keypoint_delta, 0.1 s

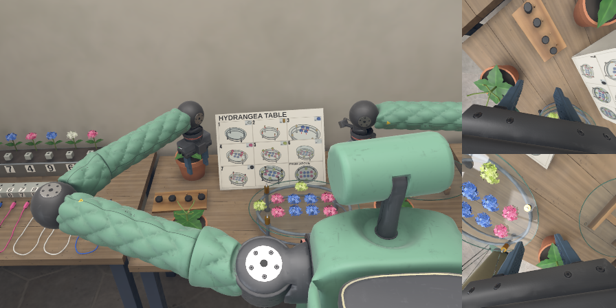R 357 951 1178, 0 100 1, 73 -1 69, 60. L -182 936 1214, 0 100 0, 74 0 67, 60. Camera 1168, -4 59 81, 100 7 0

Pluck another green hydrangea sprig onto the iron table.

R552489484502501499502501499 L500500500500501500500501500
